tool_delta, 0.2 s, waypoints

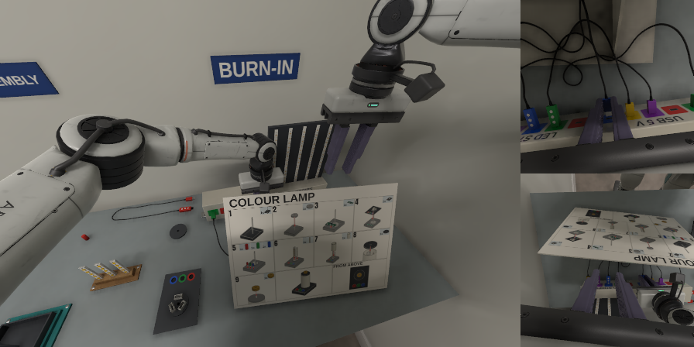R 181 253 311, -1 100 1, -100 -1 -6, 32. L 3 504 381, 0 100 0, -97 0 -23, 15. Base. Head 0 41. Camera 560, 0 66 75, 100 0 0

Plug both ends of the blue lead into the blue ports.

R527495463500502505500 L500500500500500500485
